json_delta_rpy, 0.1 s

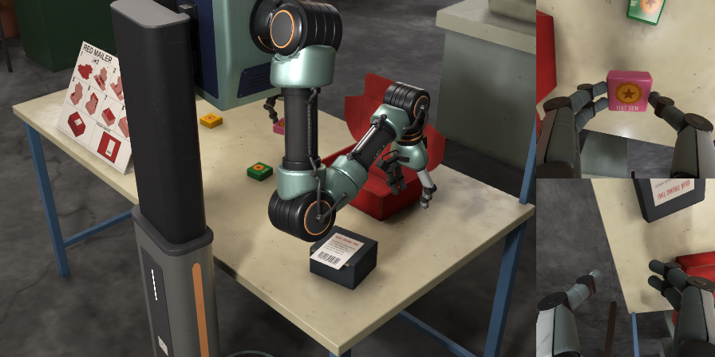R 342 -264 221, 17 0 -99, 0 100 0, 60, tips 0 -39 145, 12 38 146, -12 38 146. L 426 323 131, 16 7 -98, -41 91 0, 50, tips 0 38 145, 12 -30 146, -12 -30 146. Base. Camera -611 -1146 1048, 47 71 -52, 83 -56 -3

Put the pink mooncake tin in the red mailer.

{"left": {"grip": 0.28}, "base": {"forward": -7.7, "left": 2.4, "turn_left": -2.9}}
